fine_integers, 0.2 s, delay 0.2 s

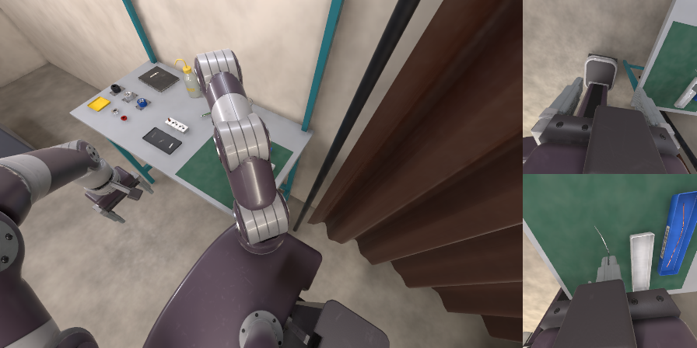R 371 -433 88, 0 0 -100, 2 -100 0, 1. L 409 -62 270, 0 0 -100, 0 -100 0, 94. Camera -22 -59 835, 27 -43 -86, -85 -53 0
37074,-43335,8828,31412,369,16,110,40911,-6203,26959,-31401,7,35,9400

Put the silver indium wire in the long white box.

31959,-49129,8327,31391,55,-98,462,40935,-6259,26948,-31405,6,14,9400
